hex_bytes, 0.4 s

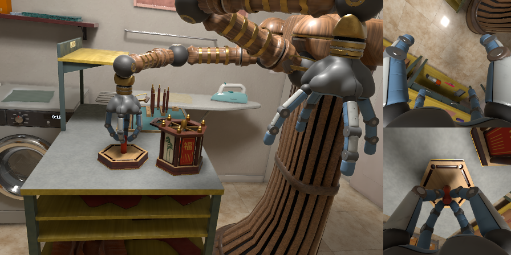R -225 445 1076, 1 100 1, 3 1 -100, 25, tips 0 -23 178, 23 0 178, 0 22 177, -22 0 178. L 296 204 569, 0 100 0, -2 0 100, 195, tips 0 110 179, 110 0 179, 0 -110 179, -110 0 179. Base. Camera 544, 3 33 94, 99 -10 0

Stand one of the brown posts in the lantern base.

83E7C5628800800800D4D8007F380A800800800800800800800800800800800800800800800000800800800800800800800800800800800800800800800
